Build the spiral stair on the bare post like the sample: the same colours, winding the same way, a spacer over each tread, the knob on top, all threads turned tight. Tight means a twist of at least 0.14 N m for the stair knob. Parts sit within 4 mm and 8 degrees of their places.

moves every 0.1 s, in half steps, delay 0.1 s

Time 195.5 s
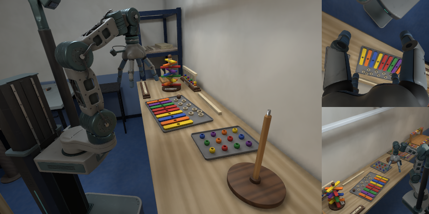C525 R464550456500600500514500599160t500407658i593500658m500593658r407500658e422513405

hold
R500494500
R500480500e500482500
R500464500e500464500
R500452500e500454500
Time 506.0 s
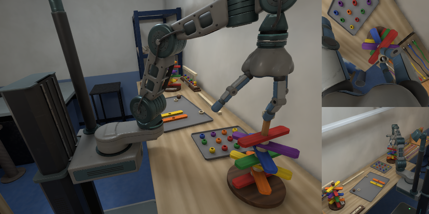C525 R560552361500600500515500401140t500374636i532500663m500533663r374500636e501506397

hold
hold
R500514500
R500530500
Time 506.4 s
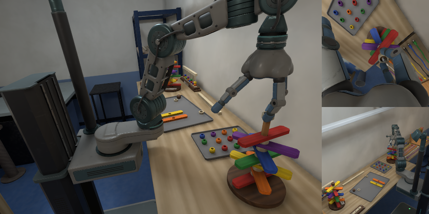C525 R560552361500600500516500401140t500374636i532500663m500533663r374500636e501506397

R500548500
R500556500
R500548500
R500530500e492496498
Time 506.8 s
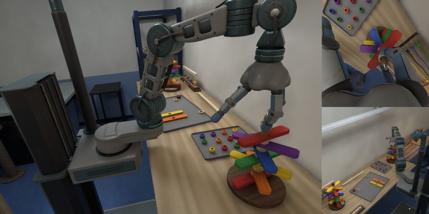C525 R560561361500600500516500401140t500374636i532500663m500533663r374500636e500506399

R498514499
hold
hold
hold
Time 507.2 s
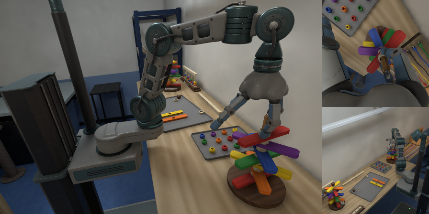C525 R560565360500600500515500401140t500374636i532500663m500533663r374500636e499505399

hold
Ri503500500m500503500
hold
hold
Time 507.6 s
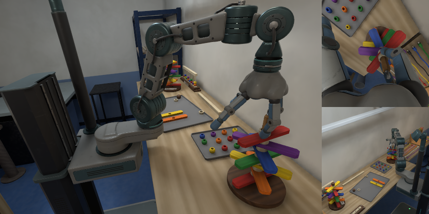C525 R560565361500600500516500401141t500374636i534500663m500534663r374500636e499505399

Ri503500499m500503499
Ri503500499m500503499
Ri503500499m500503499
Ri503500499m500503499
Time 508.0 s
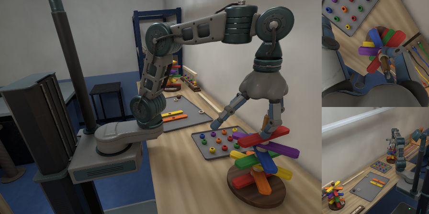C525 R560565361500600500516500401144t500374636i537500662m500537662r374500636e499505399

Ri503500499m500503499
Ri503500499m500503499
Ri503500499m500503499
Ri503500499m500503499
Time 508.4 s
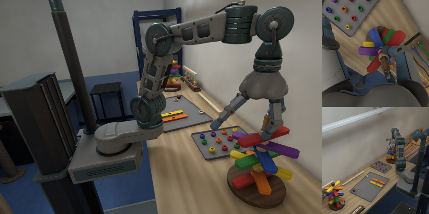C525 R560565361500600500516500401148t500374636i540500661m500540661r374500636e499505399

Ri503500499m500503499
Ri503500499m500503499
R496496505i500500498m500499498
R483490512i499500498m500498498
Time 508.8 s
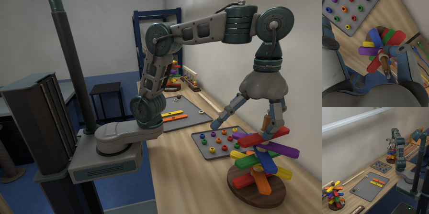C525 R560565361500600500516500401151t500374636i543500660m500544660r374500636e499505399

R464482529i498500498
R444474549500498500500m500499499e453486557
R435478567500492500500i499500499e445488578
R437492581500488500500e440490584
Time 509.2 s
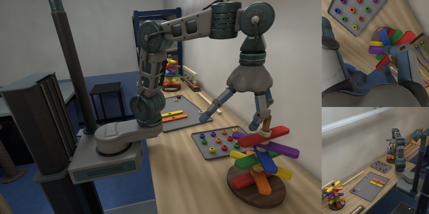C525 R552561368501600500517500401148t500374636i541500658m500541658r374500636e493503406

R444512586499484502500e440490580
R450526587501480503500e440492571
R453532590501476503500
R457534590500476500500
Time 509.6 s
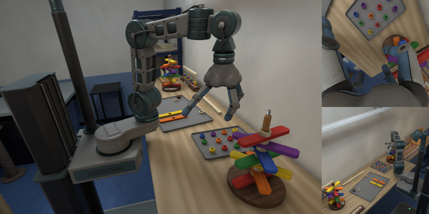C525 R540565386500600500529500404148t500374636i541500658m500541658r374500636e480501422

R457534590500478500500
R458534589501478503500
R458534589501478503500
R458536589500478500500
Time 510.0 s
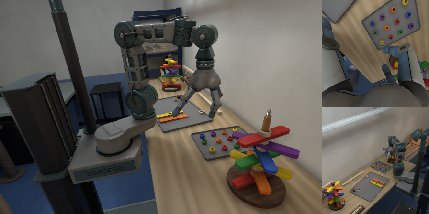C525 R531572404500600500545500411148t500374636i541500658m500541658r374500636e467501433

R458536589500478500500
R458534589502476501500
R458534589502476501500
R458534589502478501500
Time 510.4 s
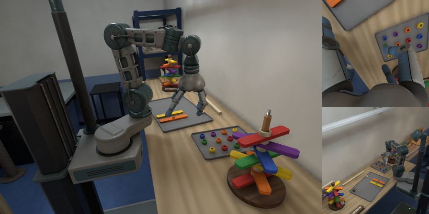C525 R523579423500600500559500419148t500374636i541500658m500541658r374500636e455501440

R458534589500478500500
R461534588500478500500
R460534589502476501500
R458534589502476501500
